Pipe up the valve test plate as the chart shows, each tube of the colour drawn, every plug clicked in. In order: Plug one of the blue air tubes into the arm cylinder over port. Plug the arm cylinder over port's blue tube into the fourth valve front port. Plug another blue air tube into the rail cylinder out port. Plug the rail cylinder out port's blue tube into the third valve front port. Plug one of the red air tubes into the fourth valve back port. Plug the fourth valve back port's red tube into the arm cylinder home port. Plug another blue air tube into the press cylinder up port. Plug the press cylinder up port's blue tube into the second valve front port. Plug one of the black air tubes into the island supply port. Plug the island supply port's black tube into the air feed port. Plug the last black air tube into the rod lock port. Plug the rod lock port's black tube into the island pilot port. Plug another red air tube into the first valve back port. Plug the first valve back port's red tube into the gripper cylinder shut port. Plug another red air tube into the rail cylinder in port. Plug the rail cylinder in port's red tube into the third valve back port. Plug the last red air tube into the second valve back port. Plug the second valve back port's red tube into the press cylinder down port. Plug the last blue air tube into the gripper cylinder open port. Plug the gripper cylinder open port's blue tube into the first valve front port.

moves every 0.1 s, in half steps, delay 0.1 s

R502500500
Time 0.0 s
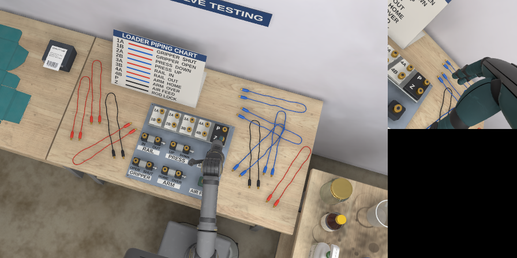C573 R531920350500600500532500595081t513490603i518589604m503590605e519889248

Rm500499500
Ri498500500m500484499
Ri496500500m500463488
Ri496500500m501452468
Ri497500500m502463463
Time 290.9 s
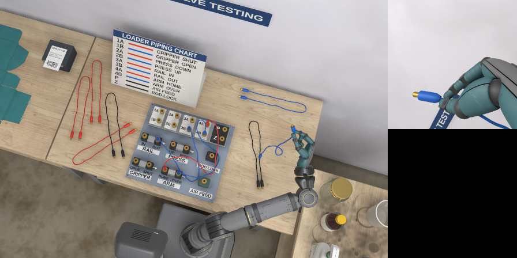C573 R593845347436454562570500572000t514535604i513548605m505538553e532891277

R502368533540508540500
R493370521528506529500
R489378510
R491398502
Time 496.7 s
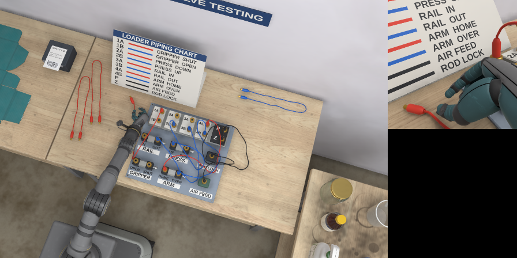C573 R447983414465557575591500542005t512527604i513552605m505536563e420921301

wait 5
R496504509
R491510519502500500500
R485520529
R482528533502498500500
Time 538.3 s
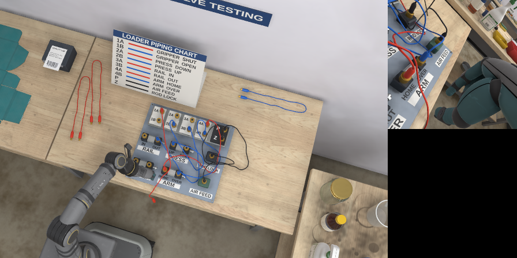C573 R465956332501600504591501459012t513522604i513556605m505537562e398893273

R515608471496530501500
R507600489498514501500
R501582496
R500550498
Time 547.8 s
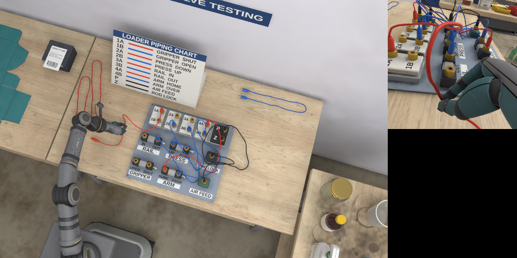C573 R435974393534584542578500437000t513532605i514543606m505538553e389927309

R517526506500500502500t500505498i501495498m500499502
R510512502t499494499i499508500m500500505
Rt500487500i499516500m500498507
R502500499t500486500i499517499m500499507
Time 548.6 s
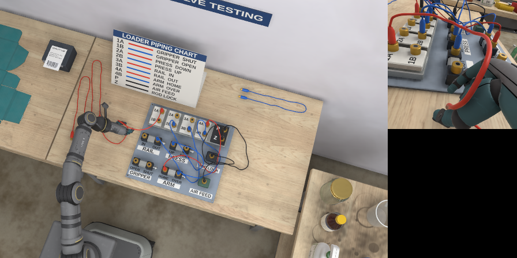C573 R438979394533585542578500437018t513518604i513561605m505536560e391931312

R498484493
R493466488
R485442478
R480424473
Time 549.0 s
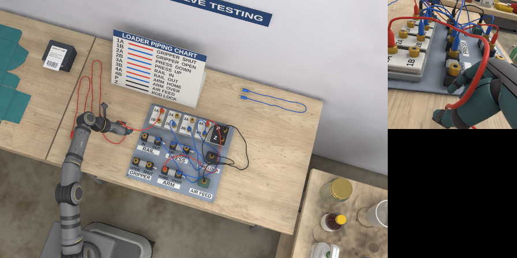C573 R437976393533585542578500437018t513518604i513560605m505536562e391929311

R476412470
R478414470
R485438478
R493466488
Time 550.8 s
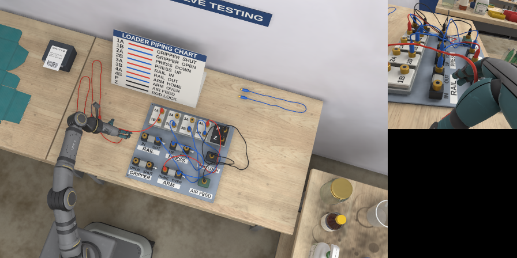C573 R433960387533585542578500437081t513490603i518589604m503589606e387918304

R498490493487496509500
R496484491480492516500
R495478486473492520500
R491470486468488523500
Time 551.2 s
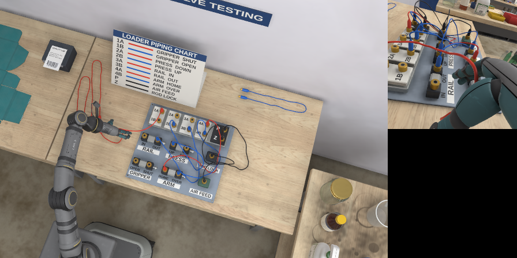C573 R432959386529588537579499439081t513490603i518589604m503590605e389918305

R488462481465488525500
R485448476468484523500
R482438471473484520500
R477432466482486514500
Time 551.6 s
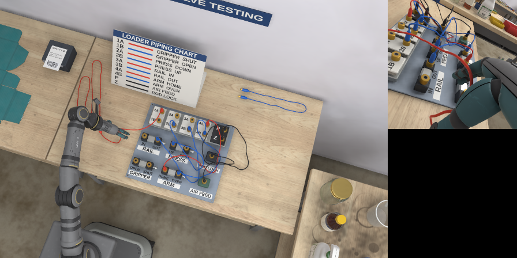C573 R430954383516596522583499444081t513490603i518589604m503590605e393924308

R473434459490488508500
R467442451
R463450442498494500500
R461460441
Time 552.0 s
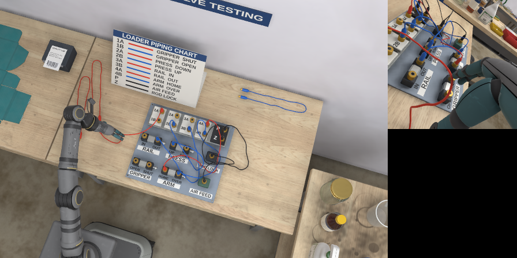C573 R426945378509598515587500450081t513490603i518589604m503590605e393918305

R462466444500496500500
R468476451500498500500
R476482461
R485490476
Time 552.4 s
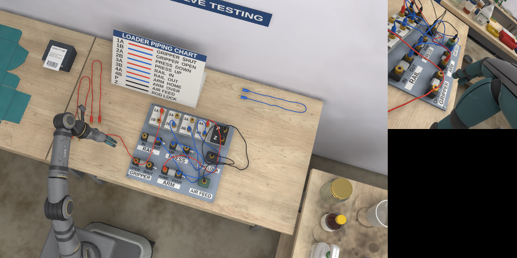C573 R420938369509598515588500452081t513490603i518589604m503590605e388906294

hold
R499498496
hold
hold
hold
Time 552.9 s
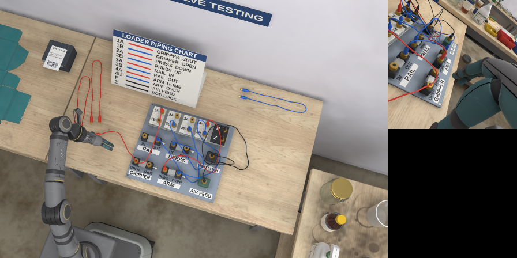C573 R417936365509598515588500452081t513490603i518589604m503590605e387903291

Rm500499500
Ri499500500m500489501
Ri497500500m500463490
Ri496500500m501451470
Ri496500500m502462462
Rm502481470
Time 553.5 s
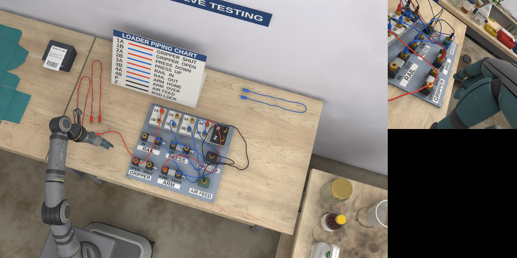C573 R417936365509598515588500452066t513489603i515589604m504546588e387903291

hold
Rm500498494
Rm500500495
R501498502502494500500t500505501i500495501
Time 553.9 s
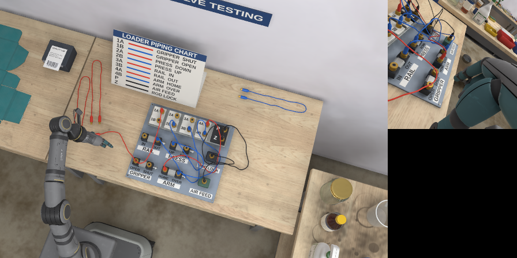C573 R417936365509598515588500452060t513489603i513588604m505536565e387903291

R501498506504482499500t500510501i500489501
R502498511509468496500t500512501i500488501
R503500515515452495500t500513500i500491499
R502500519520438494500t500512500i500492499
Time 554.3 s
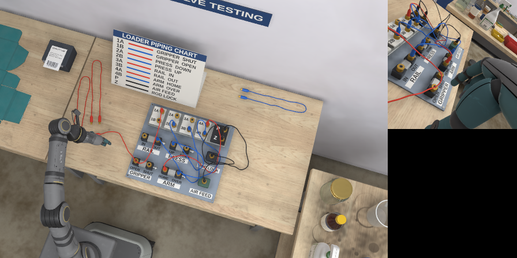C573 R417936366508598519592500462044t513500605i513576606m505537562e387901288

R500500525524428495500t500512500i500490500
R501500529525422498500t500513500i500488500
R502500533527420500500t500511500i500488500
R504500536526420504500t500509500i500488500
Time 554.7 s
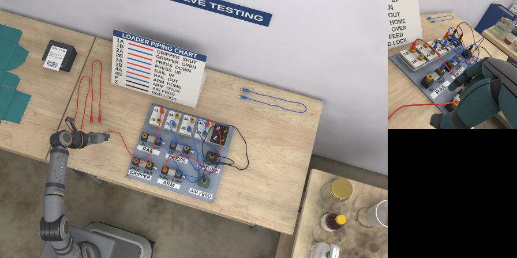C573 R417937371500595532600500500024t513514605i513564606m505537562e390894276

R501500537525420506500t500509500i500495500
R503502538524420510500t500508500i500495500
R505504538524420512500t500504500i500496500
R507510539523420516500t500500499i500498500
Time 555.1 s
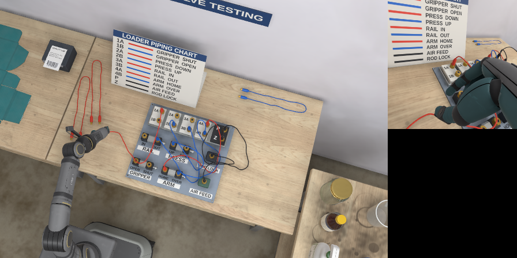C573 R416937377480589540590501544010t513524605i513556606m505537562e394891267

R509514541522420518500t500504498i500493498m500500499
R512520544522422520500t500501499i500497499m500499500
R512528544520420521500t500505499i500494498m500500499
R510536544517420523500t500508499i501493498m500500497
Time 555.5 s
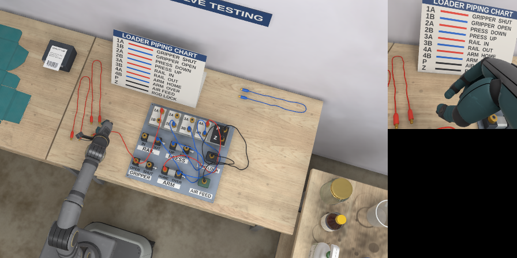C573 R415940383455582534563502578004t513526603i513550604m505536562e399891269

R507542541516418527500m500500497
R506550536514418528500m500500497
R505564530509418531500t500494502i499508503m500500502
R505586522506422528500i499508503m500499503
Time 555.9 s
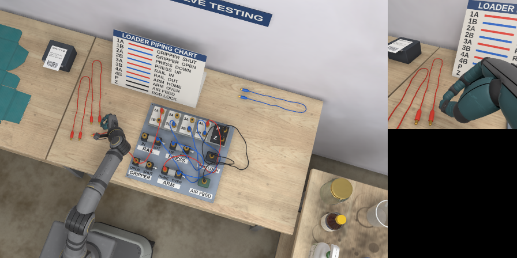C573 R415947389434573515523501597000t513533603i514544603m505537559e410899283

R505616514502434525500i499507502
R505638505502452519500m500500502
R502644500502472511500
R500632498
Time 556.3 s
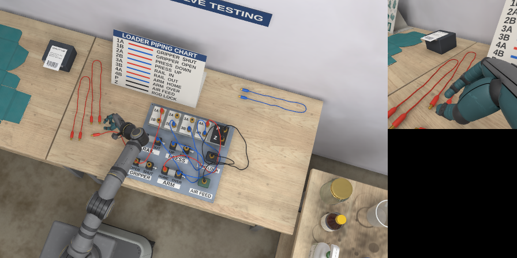C573 R416962390424565491490501599005t513526605i513552605m505536562e423920298

R500606500
R500576500
R500542500500500500500
hold
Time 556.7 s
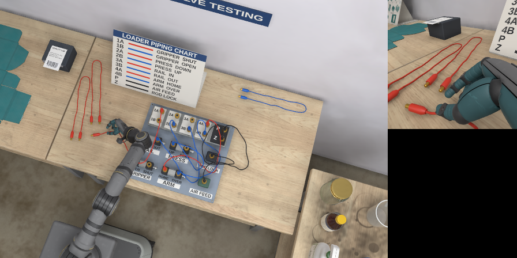C573 R416981390423563488484500599006t513526605i513552605m505536563e426930302

hold
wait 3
R492504498
R482512498
R472520497500500502500
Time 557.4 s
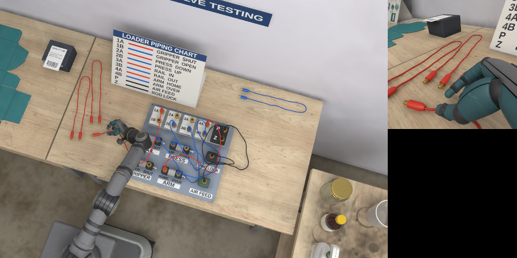C573 R416983390423563488484500599006t513526605i513552605m505536563e427931303

R466526496
R466532496
R468534495
R476530496
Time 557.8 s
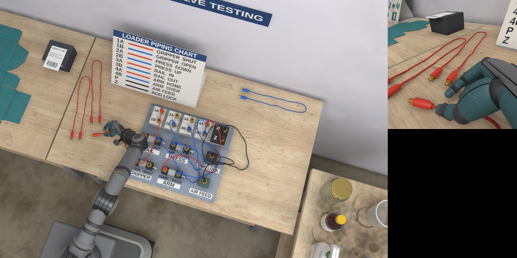C573 R411986390423563488484500599006t513526605i513552605m505536563e426930303

R484522496
R492512498
hold
Rt499500500
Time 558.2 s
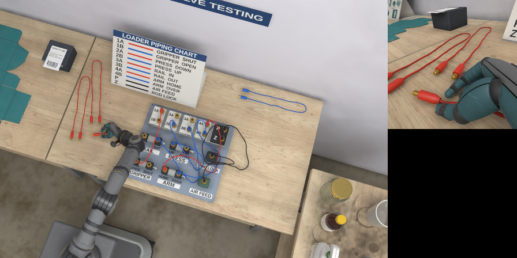C573 R407991389423562488484500599006t514526605i513552605m505536563e425930303

Rt499504500i500497500
Rt499506500i500495500
hold
Rt499506500i501494500
Rt499506500i501494500
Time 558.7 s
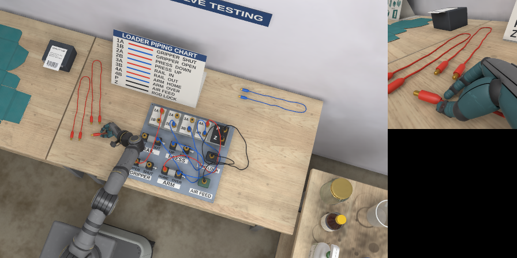C573 R407991389423562488484500599000t514530605i513549606m505536563e425930303

Rt499506499i501494499
Rt499507499i501493498
Rt498508499i501493498
Rt498506499i500496499
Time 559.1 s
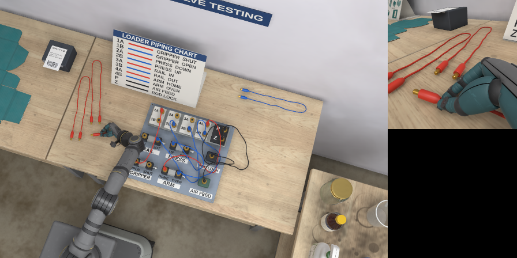C573 R407991389423562487484500599000t515533605i514546606m505536563e425930303

Rt499508497i501493498m500500499
Rt499514495i502487495m500500497
Rt499516495i502485495
Rt499516495m500500497
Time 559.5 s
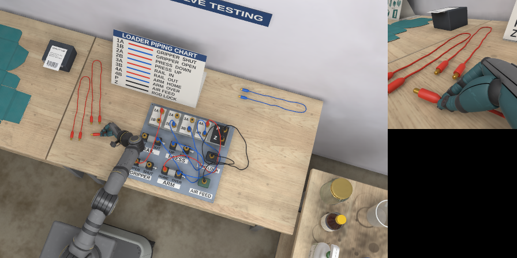C573 R407991389423562487484500599000t515534606i514545606m505536562e425930303

Rm500500497
hold
Rm500500497
hold
Rm500500497
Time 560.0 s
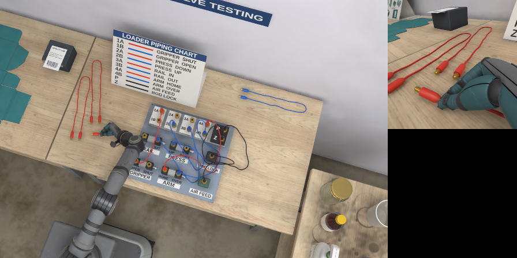C573 R407991389423562487484500599000t514535606i514545606m505536556e425930303

hold
Rm500500498
R502502500m500501498
R502500500t499513496i502488496m500501499
Rt499504498i501495498m500500503
Rt499495498i500504499m500500505
Rt498492498i499508499m500500505
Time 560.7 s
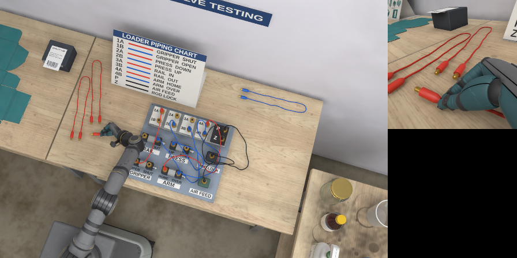C573 R407991389423562487484500599000t514534606i514545606m505537555e425930303

Rt498492498i499509499m500500505
Rt498492499i499508499m500500505
Rt498494499i499503500m500499503
Rt498495500m500500502
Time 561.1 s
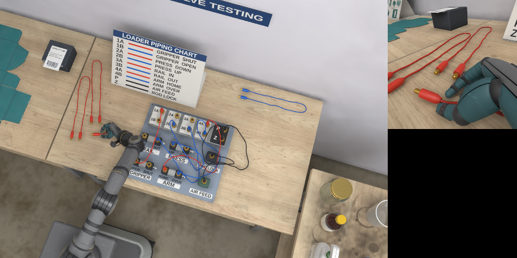C573 R407991389423563487484500599006t513526604i513553605m505537561e425930303

Rt499502500i500499500
Rt500506500i500497499m500500498
R500500500t500505500i500498500m500500497
Rt500504500i500498500
Rt500503500i500498500m500500497
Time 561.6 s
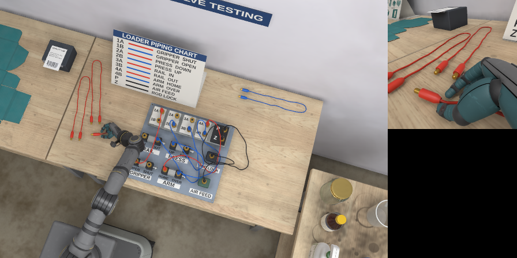C573 R407991389423563487484500599004t513527604i513552604m505537561e425930303

Rm500500497
hold
Rt499495501i500503501m500500502
R500500500t499494501
Rt499493501
